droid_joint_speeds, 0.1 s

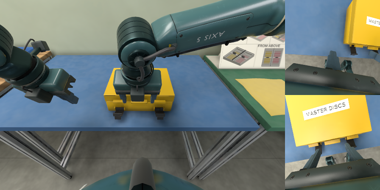R joints 120 14 -100 114 -85 79 -82, 386 13 921, 35 1 -94, 1 -100 -1, 78. L joints 107 69 -85 135 93 -84 62, 373 214 931, 36 -15 -92, -12 -99 11, 0. Torso joints 249. Base. Head 0 42. Camera 113 0 1184, 74 0 -67, 0 -100 0

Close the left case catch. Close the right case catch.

[0.01, 0.60, 0.06, 0.86, -0.16, -0.18, 0.11, 0.29, -0.09, -0.41, -0.04, 0.18, -0.20, 0.05, 0.59, 1.00, 0.000, 0.000, 0.000, 0.00, 0.00, 0.00]
